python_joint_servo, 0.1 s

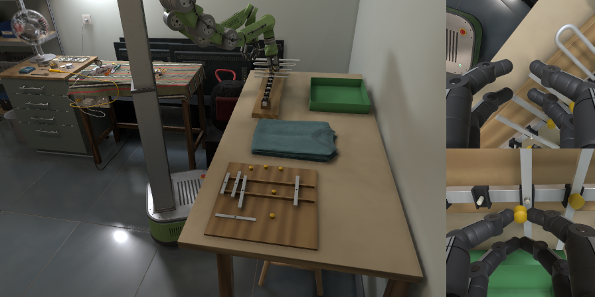R joints -34 39 8 51 133 113 109, 591 96 140, 18 -9 -98, 39 92 -1, 11, tips 18 -13 146, 18 14 147, -18 4 146, -18 -7 146. L joints 11 -2 41 75 118 150 -57, 499 277 163, 0 0 -100, 96 27 0, 17, tips 18 17 146, 18 -16 146, -18 -16 147, -18 16 147. Torso joints 814. Base. Camera -2 -1671 827, 13 83 -54, 98 -18 -4
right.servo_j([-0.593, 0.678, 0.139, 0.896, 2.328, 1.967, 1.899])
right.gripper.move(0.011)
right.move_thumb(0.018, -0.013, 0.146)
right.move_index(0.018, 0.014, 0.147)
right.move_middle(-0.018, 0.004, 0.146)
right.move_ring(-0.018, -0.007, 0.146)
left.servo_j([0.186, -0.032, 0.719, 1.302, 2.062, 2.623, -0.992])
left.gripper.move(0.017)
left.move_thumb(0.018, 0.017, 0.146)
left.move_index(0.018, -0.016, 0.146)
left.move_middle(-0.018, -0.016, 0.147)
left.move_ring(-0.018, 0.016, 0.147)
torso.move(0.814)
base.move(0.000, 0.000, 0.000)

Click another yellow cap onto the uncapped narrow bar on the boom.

right.servo_j([-0.603, 0.703, 0.121, 0.875, 2.350, 1.934, 1.929])
right.gripper.move(0.000)
right.move_thumb(0.018, -0.003, 0.141)
right.move_index(0.018, -0.002, 0.140)
right.move_middle(-0.018, -0.011, 0.137)
right.move_ring(-0.018, 0.008, 0.138)
left.servo_j([0.182, -0.034, 0.724, 1.297, 2.052, 2.628, -0.994])
left.gripper.move(0.018)
left.move_thumb(0.018, 0.016, 0.146)
left.move_index(0.018, -0.016, 0.147)
left.move_ring(-0.018, 0.016, 0.146)
base.move(0.000, 0.000, 0.001)
